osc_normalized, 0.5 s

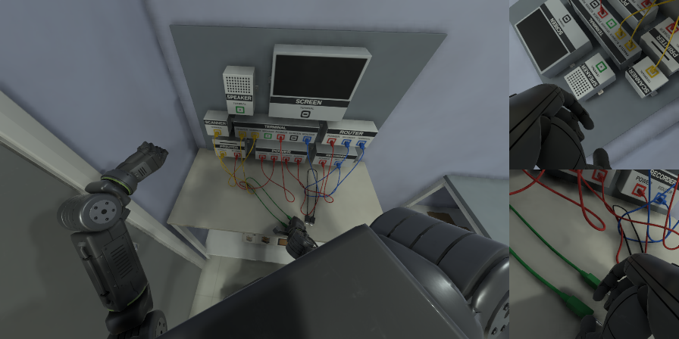R 293 -271 864, 26 16 -95, 51 -86 0, 10, tips 15 23 90, 15 55 92, 6 37 62, -8 34 56, -18 33 50. L 540 97 1265, 98 5 -18, -5 100 0, 14, tips 14 -21 90, 14 -58 91, 5 -37 62, -8 -34 55, -18 -33 50. Base. Head -25 52. Camera 120 -32 1603, 56 -26 -79, -42 -91 0

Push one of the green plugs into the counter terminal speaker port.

[0.061, 0.023, -0.005, -0.022, 0.063, -0.197, 0.76, 0.000, 0.000, 0.000, 0.000, 0.000, 0.000, 0.000, 0.000, 0.000, 0.000, 0.000, 0.000, 0.000, 0.000, 0.000, 0.000, 0.000, 0.000, 0.000, 0.000, 0.000, 0.65, 0.000, 0.000, 0.000, 0.000, 0.000, 0.000, 0.000, 0.000, 0.000, 0.000, 0.000, 0.000, 0.000, 0.000, 0.000, 0.000, 0.000, 0.000, 0.000, 0.000]
